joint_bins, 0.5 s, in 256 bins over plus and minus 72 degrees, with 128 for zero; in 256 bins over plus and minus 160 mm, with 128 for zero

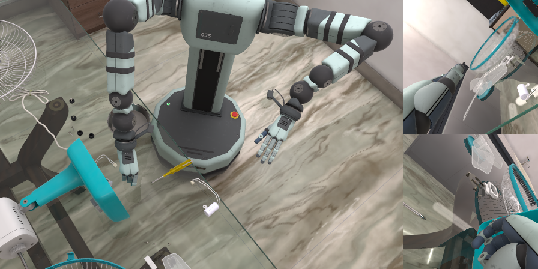R joints 123 11 6 93 -4 7 -32, 606 -201 45, 7 -8 -99, 93 36 4, 20, tips 14 17 90, 13 64 92, 5 37 62, -9 34 55. L joints 140 69 35 133 22 25 -65, 495 208 171, 36 -15 -92, -85 35 -39, 24, tips 47 -87 62, 23 -122 80, 4 -126 89, -15 -121 82. Torso joints 637. Camera 1059 -27 1133, -51 3 -86, -13 99 11

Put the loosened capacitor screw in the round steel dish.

128 122 137 132 156 136 167 47 127 126 128 128 124 128 128 128 129 128 128 128 128 128 128 128 128 128 128 76 128 128 128 128 128 128 128 128 128 128 128 128 128
